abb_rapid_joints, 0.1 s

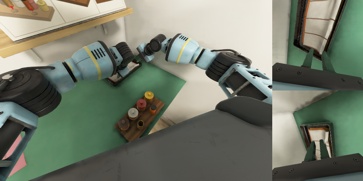R joints 104 38 -78 72 77 -48 92, 731 -217 82, 55 35 -76, -65 -39 -65, 14. L joints 116 -7 -96 60 61 -87 11, 630 -41 79, 42 22 -88, -74 -47 -48, 26. Torso joints 372. Base. Head -19 54. Camera 196 -23 483, 55 -19 -81, -32 -95 0
T_ROB_R: MoveAbsJ [104.3,37.8,-78.1,72.0,77.2,-47.8,91.8], vmax, fine, tool0;
T_ROB_R: g_MoveTo 14.0;
T_ROB_L: MoveAbsJ [115.8,-6.9,-95.9,60.2,60.9,-86.6,11.5], vmax, fine, tool0;
T_ROB_L: g_MoveTo 25.8;
Set_torso [371.7];
Set_base [0.0,0.0,0.0];
Set_head [-18.9,54.3];

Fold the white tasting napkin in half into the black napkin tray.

T_ROB_L: MoveAbsJ [115.1,-6.1,-93.8,58.9,63.1,-85.5,8.7], vmax, fine, tool0;
T_ROB_L: g_MoveTo 28.8;
Set_base [-0.1,0.1,0.0];
